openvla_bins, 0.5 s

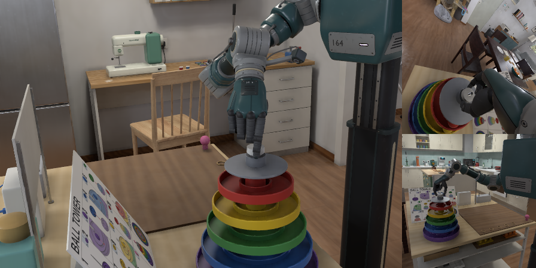R 114 27 889, 6 95 32, -14 33 -93, 23, tips 16 21 124, 14 73 125, 6 45 69, -10 42 63, -21 40 57. Base. Camera 616, -5 -94 -33

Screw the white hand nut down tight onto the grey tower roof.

128 128 128 128 128 128 11 117 140 128 139 116 127 128 128 128 128 128 128 128 128 128 128 128 128
